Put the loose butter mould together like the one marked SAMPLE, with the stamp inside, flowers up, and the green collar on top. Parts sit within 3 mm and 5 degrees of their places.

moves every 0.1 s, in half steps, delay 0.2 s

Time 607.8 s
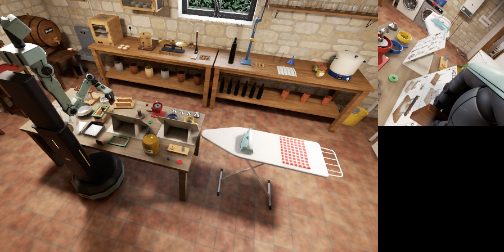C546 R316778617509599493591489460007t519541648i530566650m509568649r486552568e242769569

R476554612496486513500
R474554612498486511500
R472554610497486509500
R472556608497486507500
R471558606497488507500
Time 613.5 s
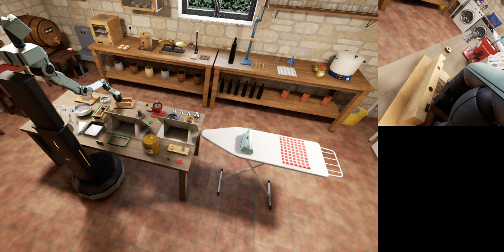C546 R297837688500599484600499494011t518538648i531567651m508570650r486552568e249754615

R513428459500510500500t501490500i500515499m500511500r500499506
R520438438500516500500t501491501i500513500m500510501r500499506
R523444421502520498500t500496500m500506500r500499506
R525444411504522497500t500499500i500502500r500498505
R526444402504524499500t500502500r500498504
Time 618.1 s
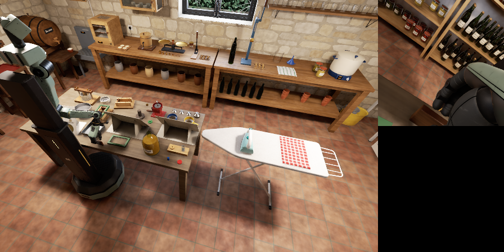C546 R289844534500600500466500406023t520534648i531577650m508577650r486548579e212767559

R500504500i500495500m500495500
Rt500504500i500495500m500495500
Rt500504500i500495500m500495500
Rt500504500i500495500m500495500
Rt500499500i500497500m499500500
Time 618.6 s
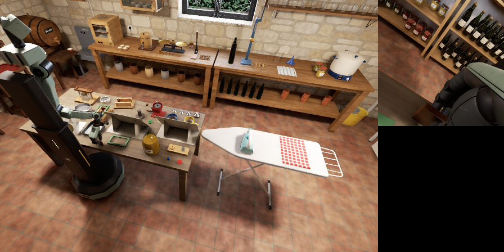C546 R289846534500600500466500406011t520539649i531570650m508569650r486548579e212767559

Rt500506498i499498499m499498498
Rt501512496i499496498m499496497r500500497
Rt501517495i499494497m500493497r500500496
R500492500t501515495
R500482500t501514496r500500497
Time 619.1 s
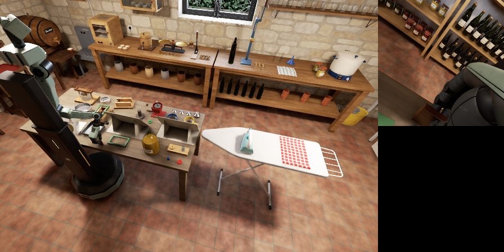C546 R289846534500600500466500406008t520541648i531568650m508568649r486548578e212767559

R500472500r500500497
R498466500r500500497
R500464500r500501497
R500470500r500501497
R500484500
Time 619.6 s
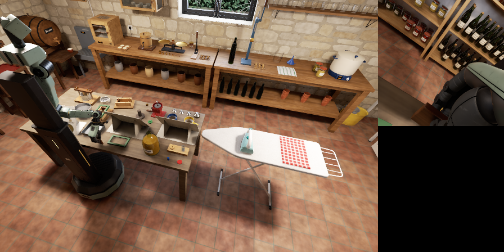C546 R289839534500600500466500406007t520542648i531568650m508568650r487548572e211766558

Rr500501497
hold
hold
R506478501500496500500r500502499
R511454506502490498500
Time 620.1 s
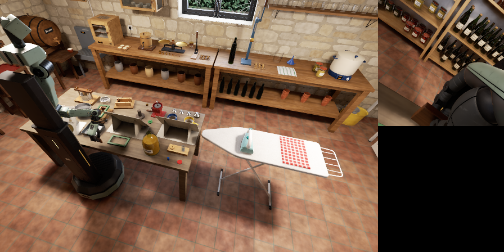C546 R289836534500600500466500406007t520542648i531568650m508568650r486550568e210766558

R520440513504480497500
R532430519504472497500
R539420526503466495500
R543416529503462495500
R544414533503460495500
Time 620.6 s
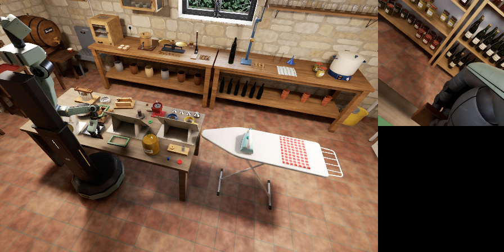C546 R295821538502600503483503401007t520542648i531568650m508568650r486552567e209766557

R544412535503460493500
R545412539503460493500
R545414541501462494500
R544414545499462494500
R543418550499460492500
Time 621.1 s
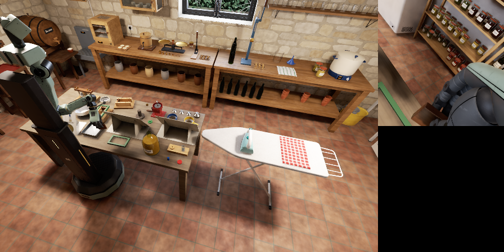C546 R307796548506600506521505402007t520542648i531568650m508568650r486552567e216768555

R544422555499460492500
R541426564497462492500
R539436575497462492500
R538450583499462492500
R536468593499462496500
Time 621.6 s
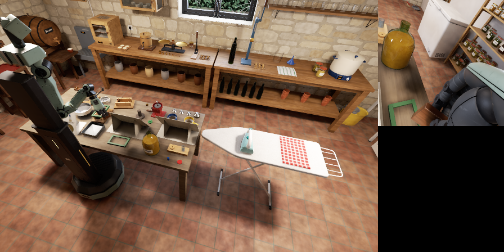C546 R319774563510599506556499417007t520542648i531568650m508568650r486552567e230770558

R533482602498464498500
R527500609498466502500
R522516616499468506500
R520530616499472508500
R516538617499474508500
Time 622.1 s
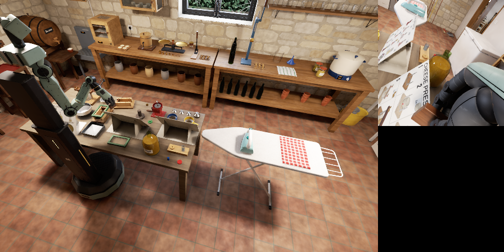C546 R328769591509599506581496441007t520542648i531568650m508568650r486552567e244769566

R511542616497476509500
R509546614497476507500
R506548617497478505500
R503550615496478503500
R503552613498478502500
